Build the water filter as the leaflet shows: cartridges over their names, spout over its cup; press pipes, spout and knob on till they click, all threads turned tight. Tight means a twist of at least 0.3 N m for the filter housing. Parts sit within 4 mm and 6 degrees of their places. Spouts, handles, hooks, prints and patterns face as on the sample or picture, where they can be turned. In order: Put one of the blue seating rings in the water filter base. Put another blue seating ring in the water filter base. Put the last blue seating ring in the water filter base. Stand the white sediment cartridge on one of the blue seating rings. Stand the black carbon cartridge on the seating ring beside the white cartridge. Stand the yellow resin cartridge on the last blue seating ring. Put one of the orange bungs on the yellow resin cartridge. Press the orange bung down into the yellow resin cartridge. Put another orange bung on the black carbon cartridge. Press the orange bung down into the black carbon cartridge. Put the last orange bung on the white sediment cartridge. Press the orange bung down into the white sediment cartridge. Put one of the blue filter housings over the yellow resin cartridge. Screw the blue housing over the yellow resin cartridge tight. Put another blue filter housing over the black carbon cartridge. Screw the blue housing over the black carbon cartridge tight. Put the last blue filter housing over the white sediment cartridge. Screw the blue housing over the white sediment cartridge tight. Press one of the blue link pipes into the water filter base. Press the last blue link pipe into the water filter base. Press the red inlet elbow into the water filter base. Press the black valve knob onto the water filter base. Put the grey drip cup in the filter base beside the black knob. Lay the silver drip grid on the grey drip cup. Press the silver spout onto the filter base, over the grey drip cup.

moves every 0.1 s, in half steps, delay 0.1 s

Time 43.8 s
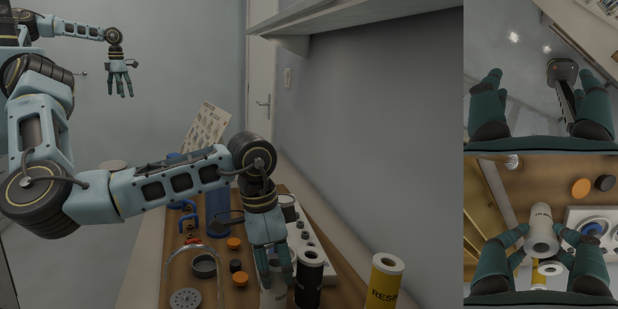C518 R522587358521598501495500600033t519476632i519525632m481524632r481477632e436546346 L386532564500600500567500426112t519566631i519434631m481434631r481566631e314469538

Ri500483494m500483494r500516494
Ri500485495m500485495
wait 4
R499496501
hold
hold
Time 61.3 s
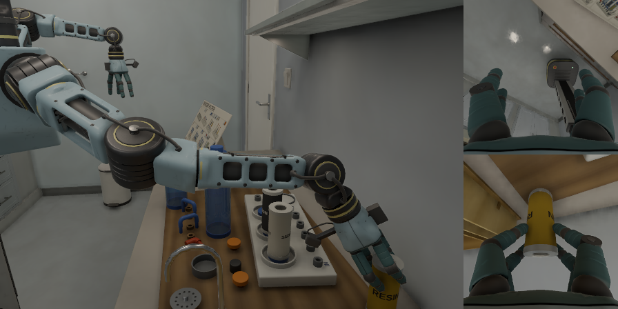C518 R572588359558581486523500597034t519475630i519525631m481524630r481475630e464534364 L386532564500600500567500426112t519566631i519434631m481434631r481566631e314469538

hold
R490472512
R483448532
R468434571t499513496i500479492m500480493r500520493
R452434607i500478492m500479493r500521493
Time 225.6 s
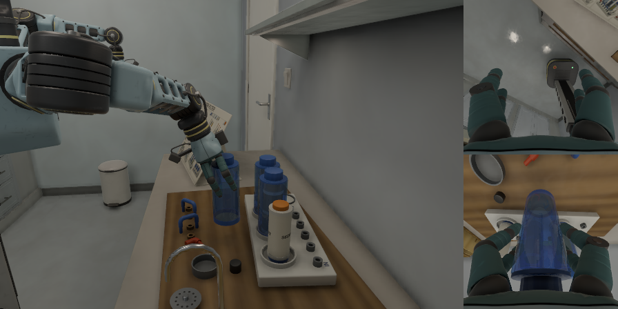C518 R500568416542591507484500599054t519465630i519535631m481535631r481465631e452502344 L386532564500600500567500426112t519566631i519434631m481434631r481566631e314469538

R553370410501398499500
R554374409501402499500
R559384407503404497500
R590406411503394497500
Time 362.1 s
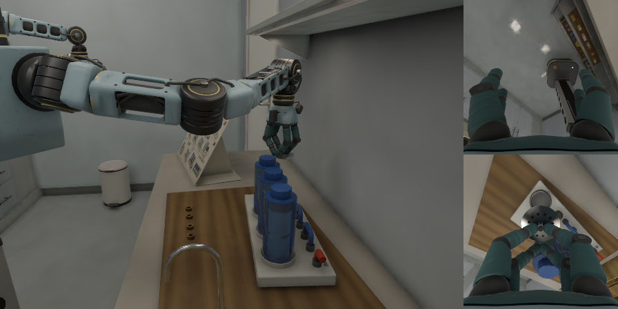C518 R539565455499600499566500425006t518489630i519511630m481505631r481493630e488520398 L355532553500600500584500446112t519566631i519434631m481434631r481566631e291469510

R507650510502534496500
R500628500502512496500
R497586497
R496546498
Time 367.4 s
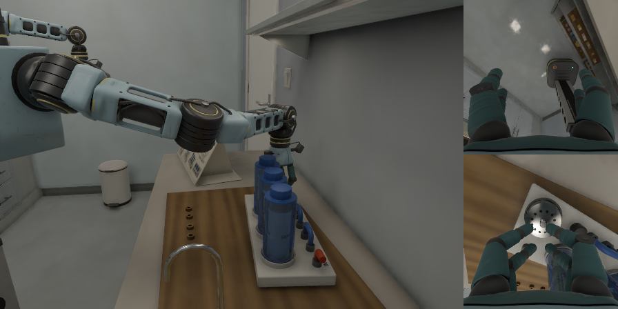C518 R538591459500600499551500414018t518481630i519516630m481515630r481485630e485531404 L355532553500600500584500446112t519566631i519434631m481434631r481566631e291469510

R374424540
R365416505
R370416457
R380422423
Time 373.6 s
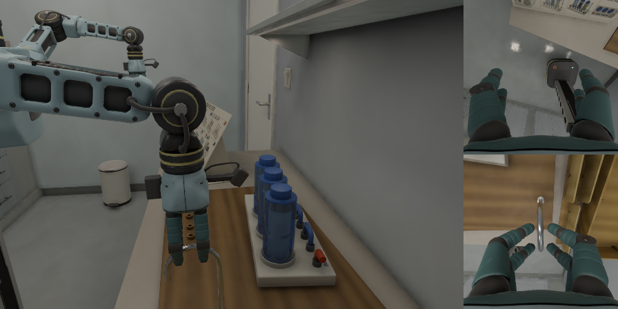C518 R487566345502600501516501401018t518483631i519517631m481517631r481483631e411499332 L407532560500600500544500410112t519566631i519434631m481434631r481566631e330469556

Rt500501500i500498500m500498500r500502500
Rt500504499i500496499m500496499r500505499
R499498499500496500500t500506498i500493497m500492497r500508497
R497498497500490500500t500499501i500502501m500502501r500498501
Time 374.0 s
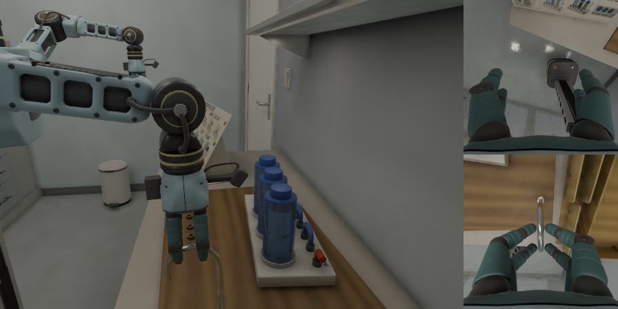C518 R487566345503600501516501401012t518486631i519514630m481514630r481486630e411499332 L407532560500600500544500410112t519566631i519434631m481434631r481566631e330469556

R499498493500482500500t500497501i500502501m500503501r500497501
R500498489500470500500t500496502i500504503m500504502r500496502
R503498483500456500500i500502501m500502501
R509500478500440500500
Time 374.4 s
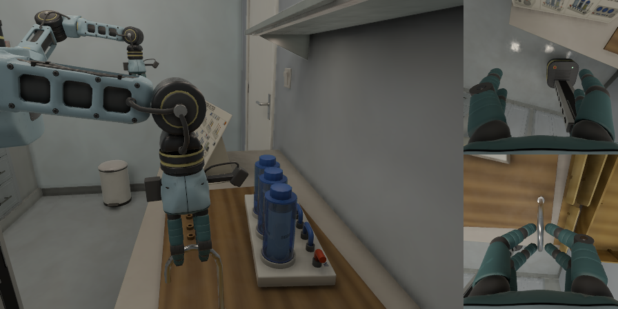C518 R487566345502600501524501403013t518485631i519515630m481515631r481486631e411499332 L407532560500600500544500410112t519566631i519434631m481434631r481566631e330469556

R514500474500422500500
R520498471500410500500i500499500
R524498473500402500500
R528498474499400499500
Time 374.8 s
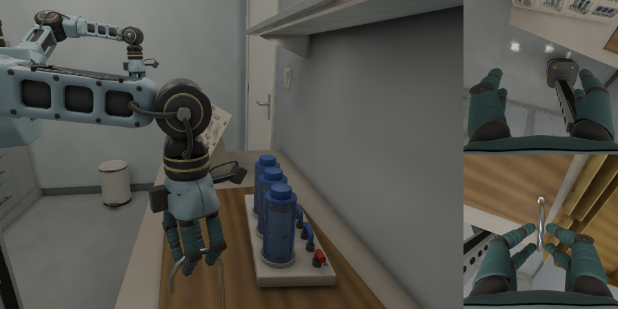C518 R490566341501600503559501419015t518485632i519516631m481516631r481485631e413501333 L407532560500600500544500410112t519566631i519434631m481434631r481566631e330469556

R532498479499398499500
R535498484500398500500
R534500490500398500500
R537500496500398500500
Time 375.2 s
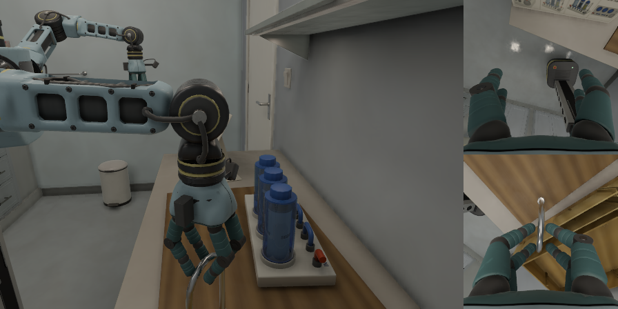C518 R495566337500600503592501462014t518485632i519515631m481516631r481484631e418507335 L407532560500600500544500410112t519566631i519434631m481434631r481566631e330469556

R537500501499398499500
R537498507499398499500
R535498514499398499500
R533498518500398500500
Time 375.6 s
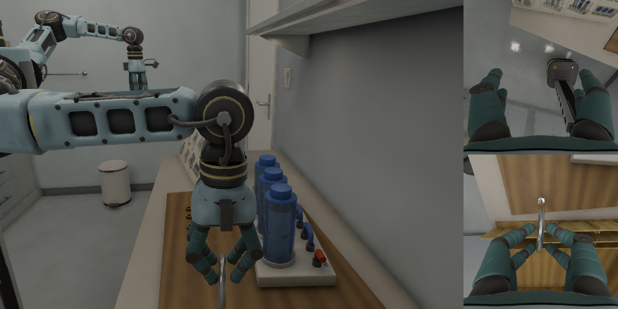C518 R501566336498600503599501517014t518485632i519515631m481516631r481484631e425515340 L407532560500600500544500410112t519566631i519434631m481434631r481566631e330469556

R533498524500398500500
R529498528500398500500
R524498532499398499500e530502532
R520498533499404499500t500496500i500504500m500504500r500496500e524498526
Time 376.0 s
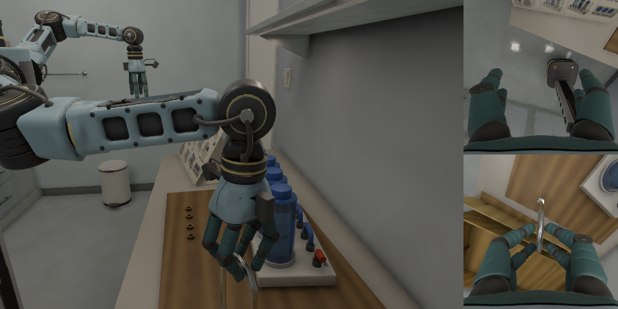C518 R507566339497600502575501567014t518485632i519515631m481516631r481484631e432518347 L407532560500600500544500410112t519566631i519434631m481434631r481566631e330469556

R512498525499430499500
Ri500504500m500503500
hold
hold
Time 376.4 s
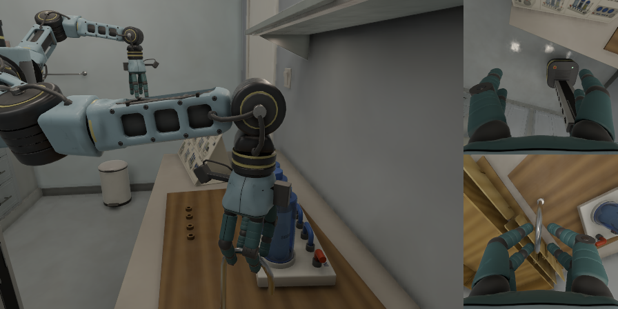C518 R510566343497600500540501592021t518481632i519518631m481519631r481481632e435518350 L407532560500600500544500410112t519566631i519434631m481434631r481566631e330469556

hold
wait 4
R496496501
hold
hold
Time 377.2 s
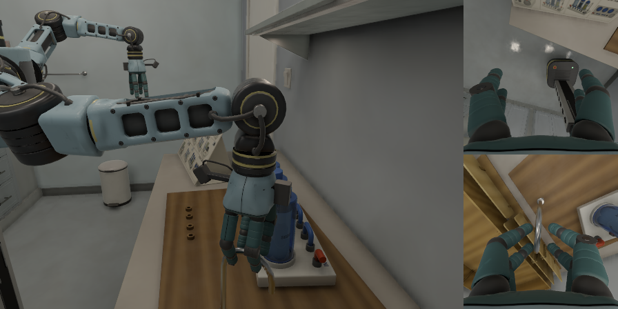C518 R510566344497600500539501592022t518481632i519519631m481519631r481480632e435518350 L407532560500600500544500410112t519566631i519434631m481434631r481566631e330469556

R496498501
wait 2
R487478501497482491500
R479462501491464484500
R466462502482444478500
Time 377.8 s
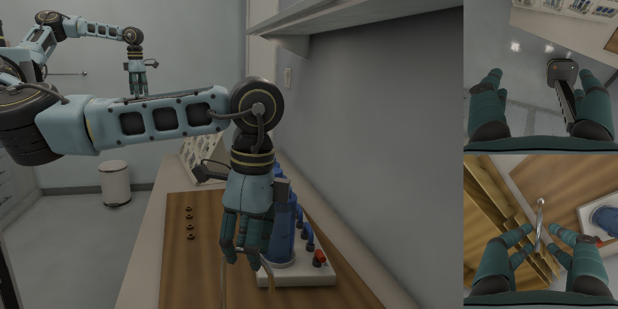C518 R509565344499600499535501594022t518481632i519519631m481519631r481480631e434518349 L407532560500600500544500410112t519566631i519434631m481434631r481566631e330469556

R459478503474434478500
R454494507470428479500
R454504510465424480500
R453508511457418483500
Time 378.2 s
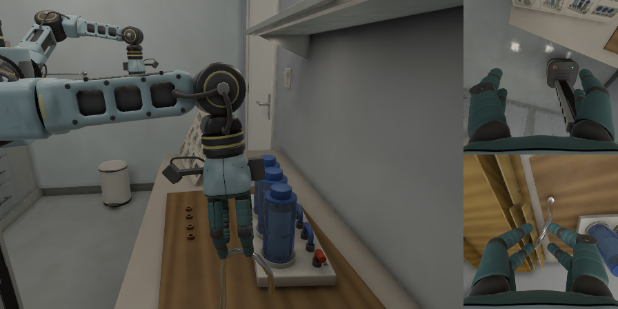C518 R504562344513598487502513599022t518481632i519519631m481519631r481480631e423511338 L406532560500600500544500410112t519566631i519434631m481434631r481566631e330469556

R450512511444412487500i500501500m500501500
R447520514430406492500
R446528515420404495500
R450536516411404501500
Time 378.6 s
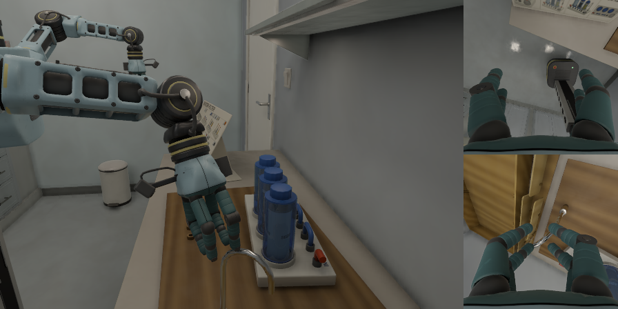C518 R497564345532589467459544580023t518481632i519520631m481520631r481480631e412500332 L407532560500600500544500410112t519566631i519434631m481434631r481566631e330469556

R454542518406408508500r500499500e503498503
R458550520400414513500
R462554518397418516500
R465558518393422517500
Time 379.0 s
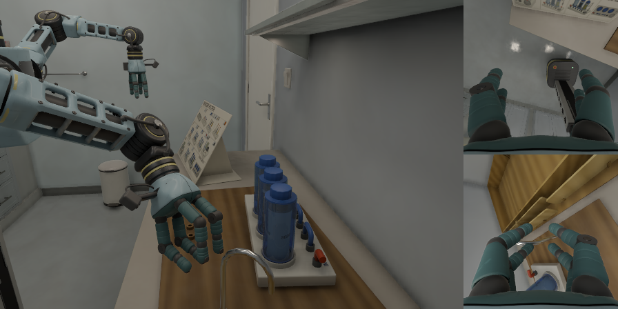C518 R490570347550568446429568520023t518481632i519520631m481520631r481480632e410497332 L407532560500600500544500410112t519566631i519434631m481434631r481566631e330469556

R468562519393424517500t500499500i500501500m500501500
R474566519393428517500
R480568516396430514500
R481562515406438508500
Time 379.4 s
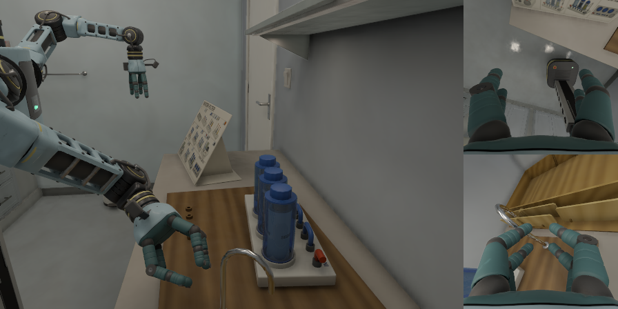C518 R486580349569539440429551452025t518480632i519521631m481520631r481480632e416507334 L407532560500600500544500410112t519566631i519434631m481434631r481566631e330469556

R478554515419444501500
R475546515429448494500
R480540511437450493500
R503532503445454491500
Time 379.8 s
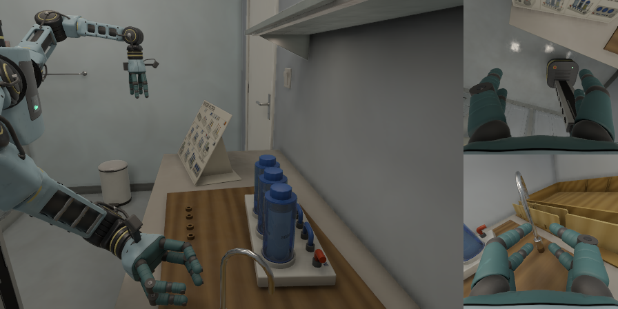C518 R484588351586515451449519416025t518480632i519521631m481521631r481480632e417519335 L407532560500600500544500410112t519566631i519434631m481434631r481566631e330469556

R524522494457462488500
R529512493472474490500
hold
hold
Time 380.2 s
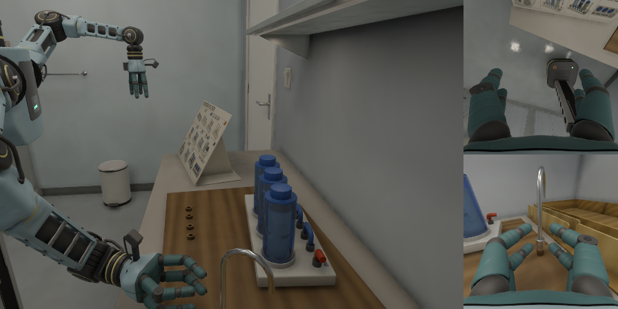C518 R487592351595501467467501405025t518480632i519521631m481521631r481480632e416525336 L407532560500600500544500410112t519566631i519434631m481434631r481566631e330469556

hold
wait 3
R499500499
R500500497
hold
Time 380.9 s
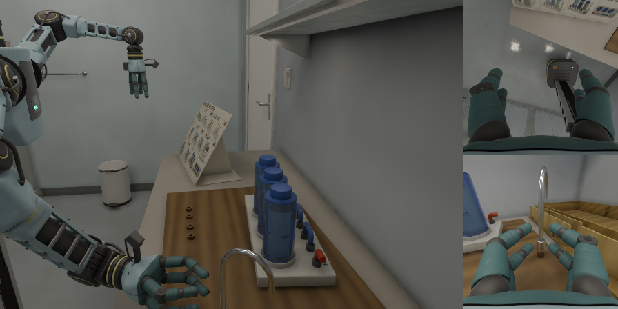C518 R488592351595500469469500405025t518480632i519521631m481521631r481480632e416525336 L407532560500600500544500410112t519566631i519434631m481434631r481566631e330469556

hold
R499498501
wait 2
R514496495503498503500
R532496490504498504500
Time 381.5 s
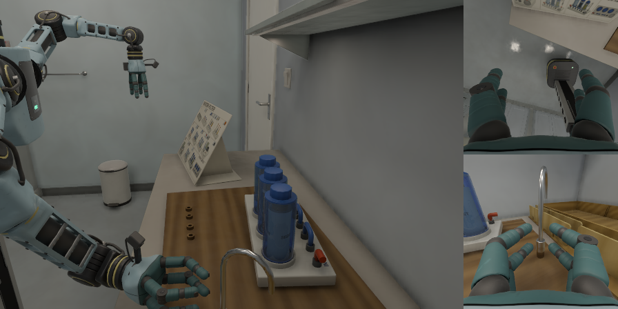C518 R488592351595500469469500405025t518480632i519521631m481521631r481480632e416525336 L407532560500600500544500410112t519566631i519434631m481434631r481566631e330469556

R546494485
R549496485503498503500
R543498485
R533498489
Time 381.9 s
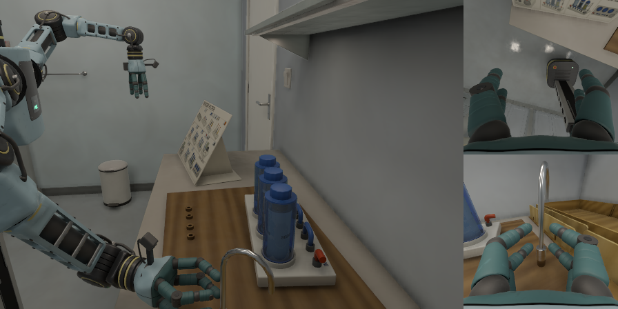C518 R495592349595503470470501405025t518480632i519521631m481521631r481480632e417524336 L407532560500600500544500410112t519566631i519434631m481434631r481566631e330469556

R520498492
hold
hold
Rt500507500i500495500m500495500r500506500
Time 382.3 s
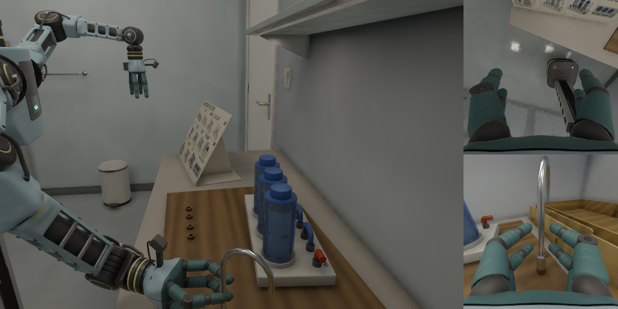C518 R499592348595503470470501405025t518480632i519521631m481521631r481480632e417524337 L407532560500600500544500410112t519566631i519434631m481434631r481566631e330469556

hold
Rt500507500i500495500m500495500r500506500
Rt500507500i500495500m500495500r500506500
Rt500507500i500495500m500495500r500506500
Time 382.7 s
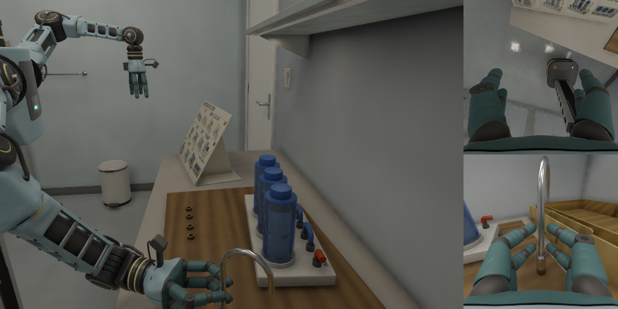C518 R499592348595503470470501405013t518487632i519516631m481516631r481485632e417524337 L407532560500600500544500410112t519566631i519434631m481434631r481566631e330469556

Rt500507500i500495500m500495500r500506500
Rt500502499i500495500m500495500r500506499
Ri500499500m500499500r500506500
Rt500507497i500492497m500493497r500507497
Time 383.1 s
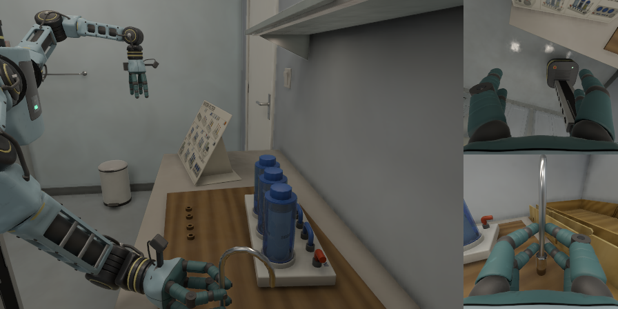C518 R499592348595503470470501405005t518491632i519513632m481512632r481490632e417524337 L407532560500600500544500410112t519566631i519434631m481434631r481566631e330469556

Rt500515493i500482491m500482491r500517491
Rt500520490i500473485m500473485r500526484
Rt500519489i500472483m500472483r500527482
Rt500518490i500474485r500526484
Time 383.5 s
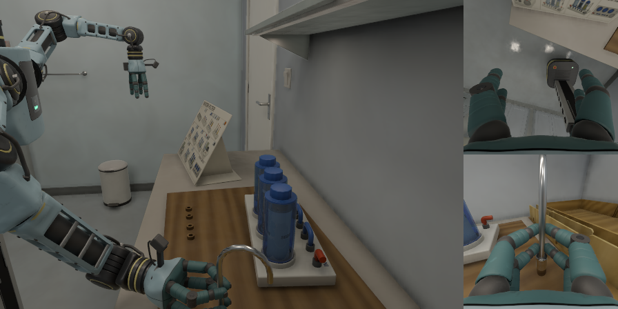C518 R499592348595503470470501405000t518495630i519509630m481510631r481493631e417524337 L407532560500600500544500410112t519566631i519434631m481434631r481566631e330469556

Rt500517491
Ri500476486
Rm500474485
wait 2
R492476500499500496500
R492454500497500494500
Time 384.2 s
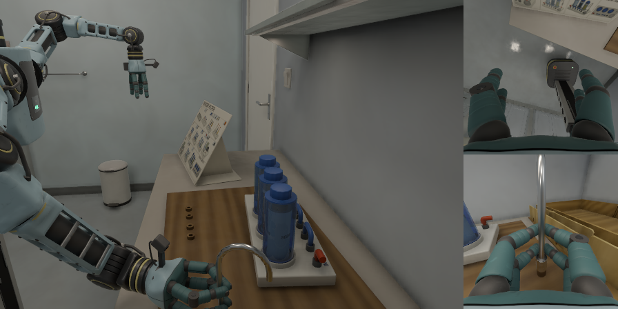C518 R499592348595503470470501405000t518496630i519507629m481509630r481494630e417524337 L407532560500600500544500410112t519566631i519434631m481434631r481566631e330469556

R492434512496500493500
R489426535497496494500i500482489m500483489r500520487
R488432579497492497500t500515491i500481488m500482488r500521486
R490440621499486499500m500480488r500520487
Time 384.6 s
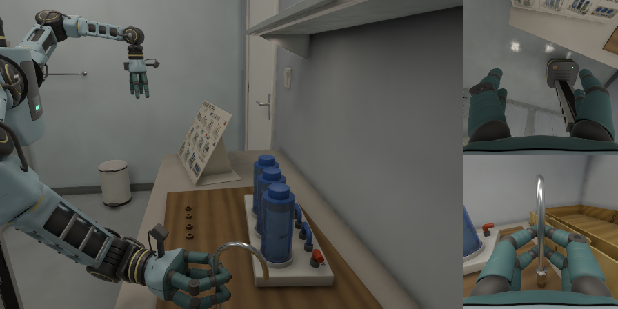C518 R500585348595500470470500405000t518498629i519503628m481503628r481499628e417520335 L407532560500600500544500410112t519566631i519434631m481434631r481566631e330469556

R493442651500482500500m500476486
R498440666500480500500i500476486m500473484r500515490
R504442666499480499500i500475486
R502456626
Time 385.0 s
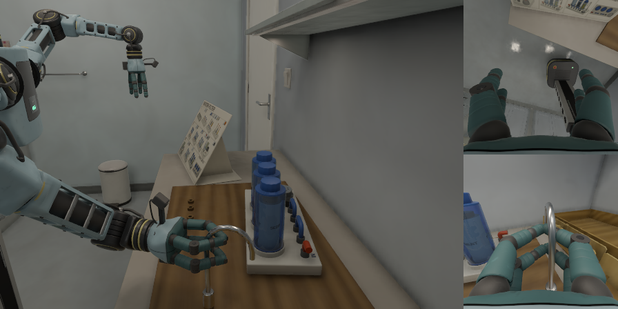C518 R498577365597500477477500403000t518500629i519509630m481511631r481503626e418519335 L407532559500600500544500410112t519566631i519434631m481434631r481566631e330469556

R500470576499492499500
R497502479500504500500
hold
Rt500513492i500476486m500473484r500514490
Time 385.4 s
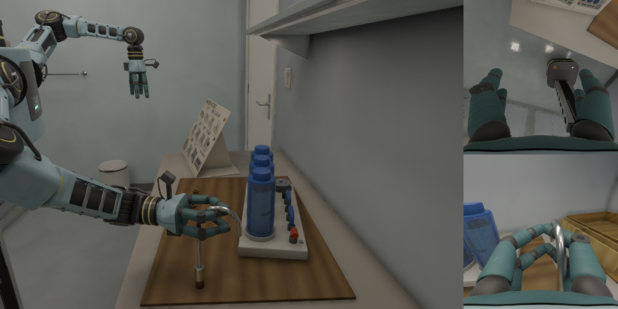C518 R499573380599500484484501401000t518499629i519509629m481511631r481503626e419523337 L407532560500600500544500410112t519566631i519434631m481434631r481566631e330469556

R496504484499502501500i500477486m500474484r500513490
Rt500513491i500478486
R499506499t501511492i500479487m500476485r500511491
R497524497t501504495i500487492m500484491r500503496
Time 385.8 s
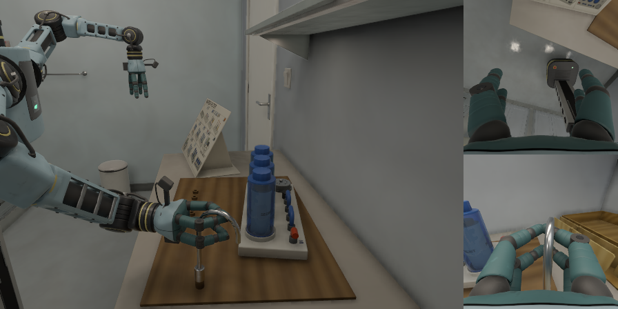C518 R499574375598500481481501402000t518498629i519508629m481511631r481502625e419521337 L406532560500600500544500410112t519566631i519434631m481434631r481566631e330469556

R497546494t500492501i500502500m500499499r500489503
R500564492t500486503i500511503m500508502r500482506
R500572492499500501500t500485503i500514503m500511502r500480505
R502570490t500490502i500511503m500509502r500487504
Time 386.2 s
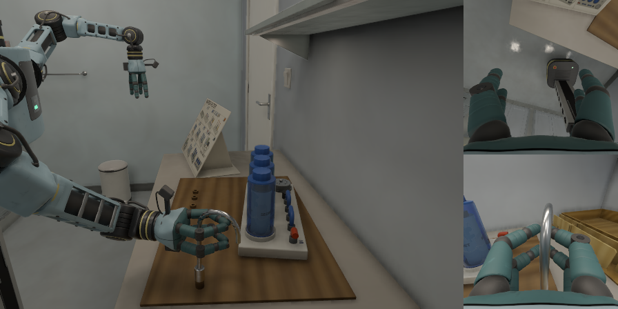C518 R499580374598500481481500402002t518490629i519509628m481510630r481494627e419525338 L406532560500600500544500410112t519566631i519434631m481434631r481566631e330469556

R502566490t500495500i500507501m500506500r500492501
R503558489t500499500i500502501m500502500r500497501
R505550487t500499499i500502500m500502499
R509542481i500501500m500501500
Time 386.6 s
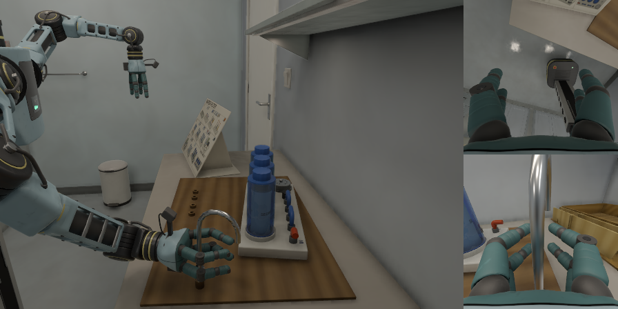C518 R500591372598500481481500402023t519480631i519520631m481519632r481481630e419533340 L407532560500600500544500410112t519566631i519434631m481434631r481566631e330469556

R512530475t500499500
R515518469500498500500t500500501i500499500
R518508464t500501500i500497499m500496499r500502499
R520502460500496500500t500506498i500489496m500488496r500510497
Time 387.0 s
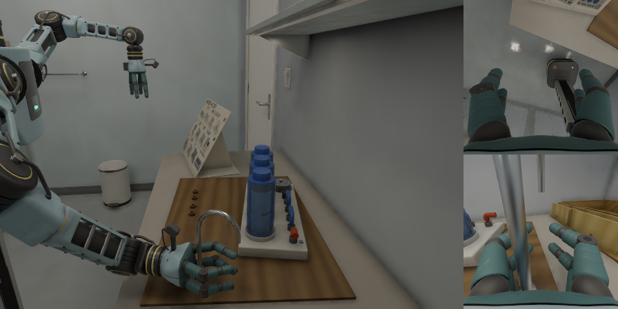C518 R502597369598500482482500402025t519480631i519520631m481520632r481480631e419536342 L407532560500600500544500410112t519566631i519434631m481434631r481566631e330469556

R525500450t500501500i500501500m500500499r500501500
R529502443i500502500m500502500r500500501
R528500439497494500500t500497501i500505502r500497502
R526500440497492500500m500503501r500498501
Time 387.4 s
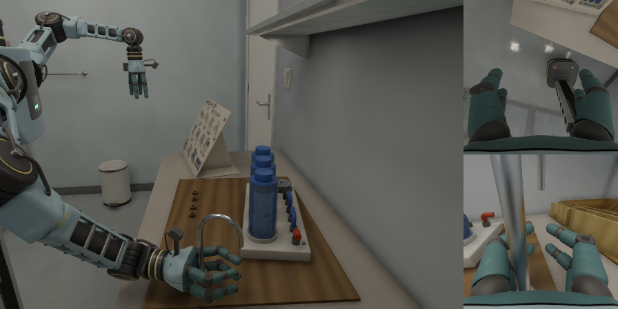C518 R504597366598501482482501402019t519482631i519517630m481516630r481482630e419535342 L406533562500600499544499410112t519566631i519434631m481434631r481566631e330469556

R525500442m500502501r500499501
R525500442497490497500i500501500
R525500442
R525500442496490498500m500501500
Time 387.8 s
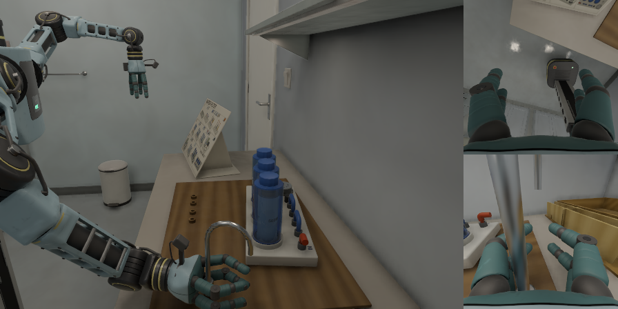C518 R507597359598502483483501402023t519480631i519520631m481519631r481478632e419534341 L406533561500600500544500410112t519566631i519434631m481434631r481566631e330469556

R525500442496490498500t500499500i500501500
R525498442r500503499
R525498442497490497500m500501500
R523498443494490497500
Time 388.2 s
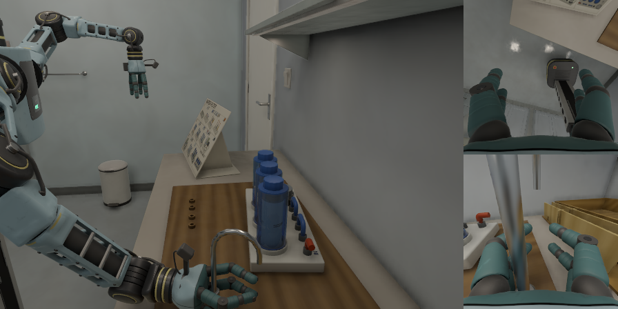C518 R511597353599502484484501401025t519480631i519520631m481520631r481477632e419533340 L406533561500600500544500410112t519566631i519434631m481434631r481566631e330469556

R522498447
R516500458496490498500r500503500
hold
hold
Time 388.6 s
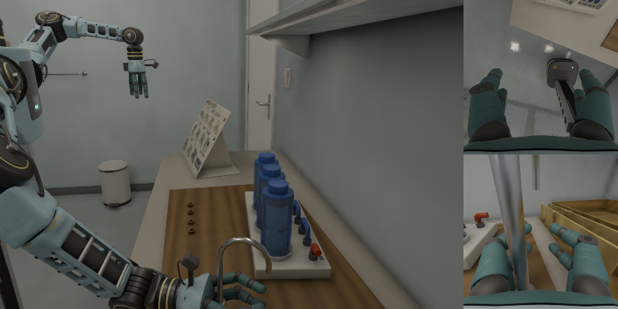C518 R514597347599502486486500401025t519479631i519521631m481521631r481478631e419533340 L406533561500600500544500410112t519566631i519434631m481434631r481566631e330469556

Rr500504499
hold
hold
R497496491r500504500
R486492508496490496500
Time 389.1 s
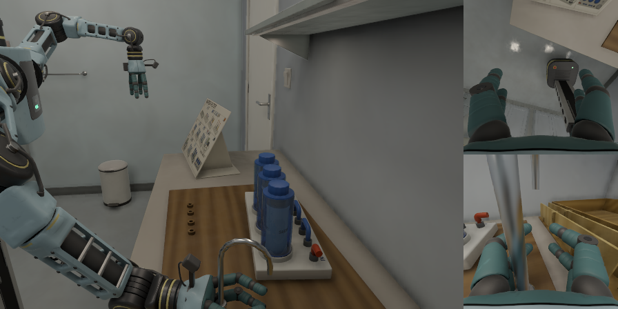C518 R514597347599502486486501401025t519479631i519521631m481521631r481479631e419533340 L406533561500600500544500410112t519566631i519434631m481434631r481566631e330468556

R470486520496488496500
R451480526497488497500
R434474526499488499500
R426472523r500498500
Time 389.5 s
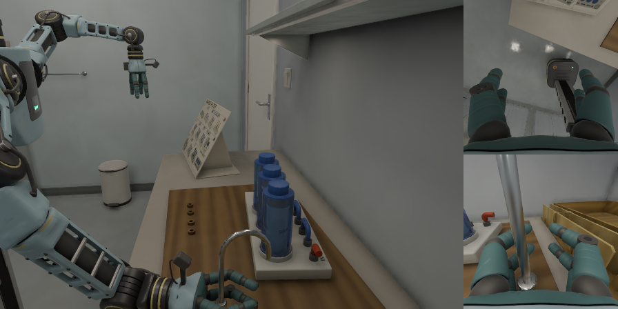C518 R509596349599501490490500401025t519479631i519521631m481521631r481482631e418530339 L407532559500600500544500410112t519566631i519434631m481434631r481566631e331469556

R426476517499494499500r500497500
R430482510499496499500
R447490505
R466494502
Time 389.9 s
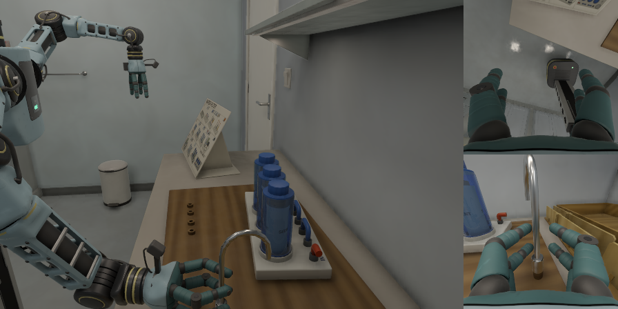C518 R498592352600501493493499400025t519479631i519521631m481521631r481480631e416524336 L407532560500600500544500410112t519566631i519434631m481434631r481566631e330469556

R484496501500498500500
hold
hold
hold
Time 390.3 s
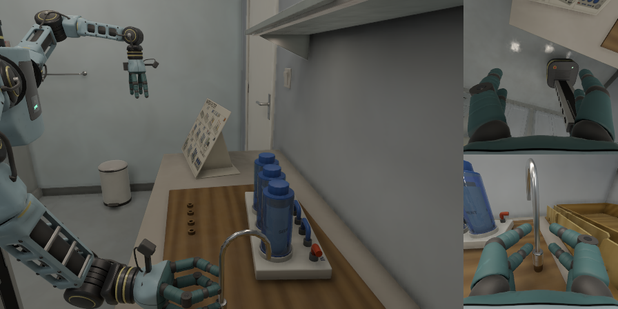C518 R495592352600501494494499400025t519479631i519521631m481521631r481479631e416522335 L407532560500600500544500410112t519566631i519434631m481434631r481566631e330469556

hold
hold
hold
R496498498
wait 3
R501500501500492500500
R504498502500482500500i500499500m500499500r500501500
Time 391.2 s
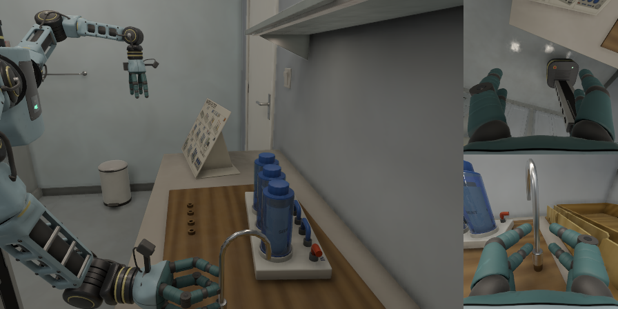C518 R495592352600501494494499400025t519479631i519521631m481521631r481479631e416522335 L407532560500600500544500410112t519566631i519434631m481434631r481566631e330469556

R506498503501474501500t500504499i500494498m500493498r500506498
R506498503501472501500t500501500i500499500m500499500r500501500
R504498502500472503500t500505499i500493498m500492498r500507498
R504498502500474503500t500500501i500501501m500502501r500499501
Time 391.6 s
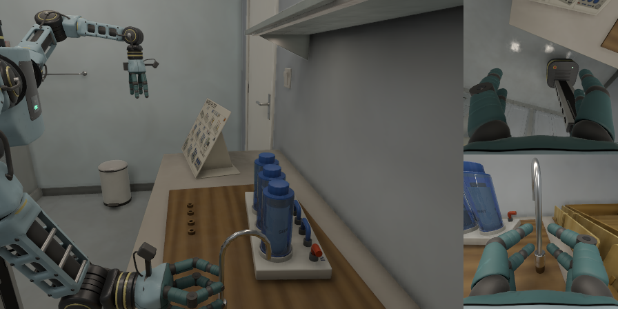C518 R496592353600501507507500400020t519481631i519518630m481518631r481482630e416520335 L407532560500600500544500410112t519566631i519434631m481434631r481566631e330469556

R503498500500480503500
Ri500503501
Rt500499500
Rt500506500i500496500m500495500r500504500
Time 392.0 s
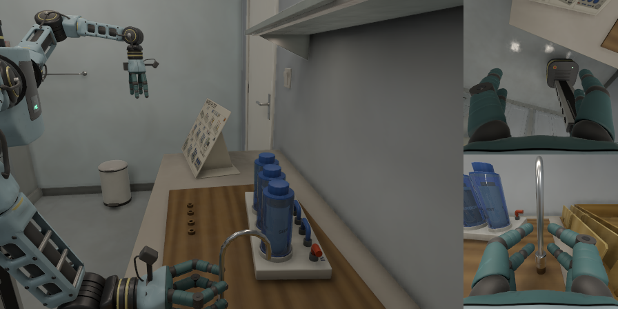C518 R497592353598503517517500401021t519481631i519518631m481519631r481482631e416519334 L407532560500600500544500410112t519566631i519434631m481434631r481566631e330469556

hold
Rm500494500r500505500
Rt500506500i500496500m500494500r500505500
R499498501t500506500i500496500m500495500r500505500
